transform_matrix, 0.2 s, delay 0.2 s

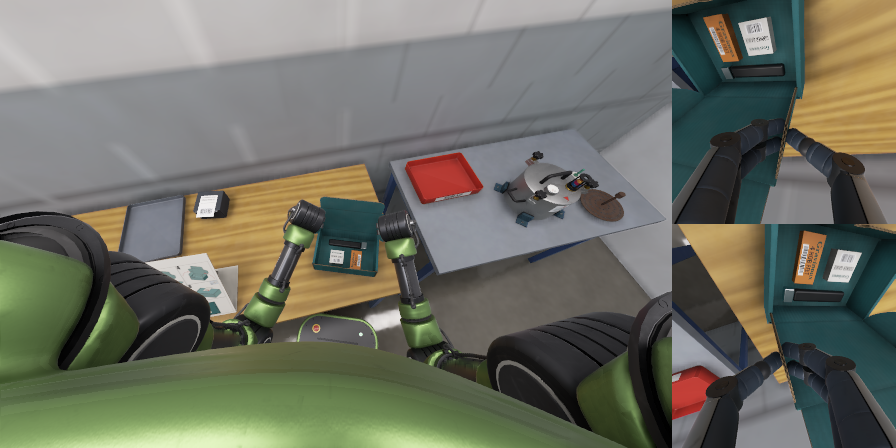R 480 -125 206, 37 26 -89, -21 96 19, 0, tips 0 -9 145, 12 5 145, -12 9 145. L 483 131 206, 37 -26 -89, 22 96 -18, 0, tips 0 10 144, 12 -6 145, -12 -7 145. Base. Camera 96 8 952, 46 6 -89, 12 -99 0
right matrix: -0.905 -0.205 0.372 0.480 -0.112 0.960 0.257 -0.125 -0.409 0.191 -0.892 0.206; gripper: 0.000; thumb: 0.000 -0.009 0.145; index: 0.012 0.005 0.145; middle: -0.012 0.009 0.145
left matrix: -0.902 0.221 0.372 0.483 0.129 0.958 -0.255 0.131 -0.413 -0.182 -0.892 0.206; gripper: 0.000; thumb: 0.000 0.010 0.144; index: 0.012 -0.006 0.145; middle: -0.012 -0.007 0.145
base: 0.000 0.000 0.000

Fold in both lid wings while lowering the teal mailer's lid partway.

right matrix: -0.834 -0.028 0.551 0.460 0.107 0.972 0.211 -0.111 -0.541 0.235 -0.807 0.198; thumb: 0.000 -0.002 0.142; index: 0.012 -0.001 0.142; middle: -0.012 0.005 0.143
left matrix: -0.834 0.042 0.551 0.463 -0.092 0.973 -0.214 0.117 -0.544 -0.229 -0.807 0.197; thumb: 0.000 0.003 0.142; index: 0.012 -0.002 0.143; middle: -0.012 -0.003 0.143
